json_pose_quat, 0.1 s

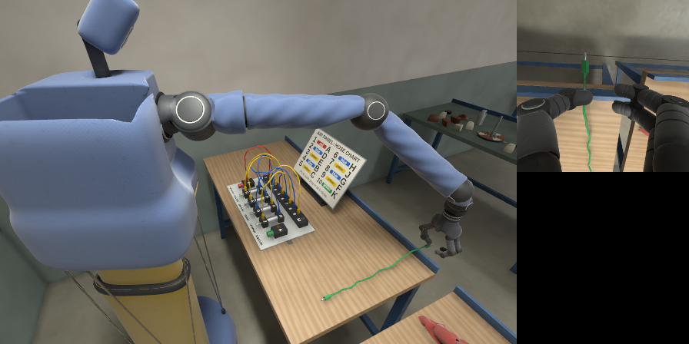R -11 -1186 932, -1 0 -100, -93 -36 0, 30, tips 0 -27 159, 15 26 160, -15 26 160. Base. Camera -715 -431 1847, 82 -1 -57, -3 -100 -2
{"arm": {"position": [-0.011, -1.186, 0.932], "rotation": [0.001, 0.824, -0.567, -0.003], "gripper": 0.030, "thumb": [0.000, -0.027, 0.159], "index": [0.015, 0.026, 0.160], "middle": [-0.015, 0.026, 0.160]}, "base": [0.000, 0.000, 0.000]}

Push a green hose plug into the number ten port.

{"arm": {"position": [-0.005, -1.189, 0.932], "rotation": [0.009, 0.823, -0.568, 0.002], "gripper": 0.031, "index": [0.015, 0.027, 0.160]}}
